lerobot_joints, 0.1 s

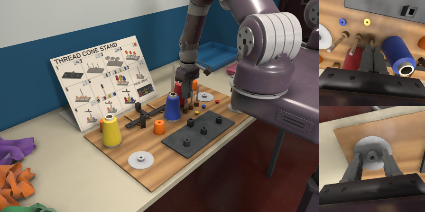R joints 7 40 63 86 1 -8 -8, 304 -219 28, -1 0 -100, -1 100 0, 46. L joints -29 59 19 79 0 24 29, 444 -22 96, -1 1 -100, 0 100 1, 6. Torso joints 849. Base. Camera -178 746 656, 61 -59 -53, -70 -71 0
{"right_j1.pos": 6.9, "right_j2.pos": 40.1, "right_j3.pos": 62.6, "right_j4.pos": 85.6, "right_j5.pos": 0.7, "right_j6.pos": -8.1, "right_j7.pos": -8.4, "right_grip.pos": 49, "left_j1.pos": -28.9, "left_j2.pos": 58.8, "left_j3.pos": 18.6, "left_j4.pos": 79.2, "left_j5.pos": -0.2, "left_j6.pos": 23.8, "left_j7.pos": 29.1, "left_grip.pos": 7, "t1.pos": 849.0, "forward.pos": 0.0, "left.pos": 0.0, "turn_left.pos": 0.0}

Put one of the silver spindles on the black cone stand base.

{"right_j1.pos": 6.9, "right_j2.pos": 40.1, "right_j3.pos": 62.6, "right_j4.pos": 85.6, "right_j5.pos": 0.7, "right_j6.pos": -8.2, "right_j7.pos": -8.4, "right_grip.pos": 49, "left_j1.pos": -28.9, "left_j2.pos": 56.7, "left_j3.pos": 18.5, "left_j4.pos": 80.5, "left_j5.pos": -0.3, "left_j6.pos": 24.5, "left_j7.pos": 29.1, "left_grip.pos": 0, "t1.pos": 849.1, "forward.pos": -0.2, "left.pos": -0.1, "turn_left.pos": 0.0}
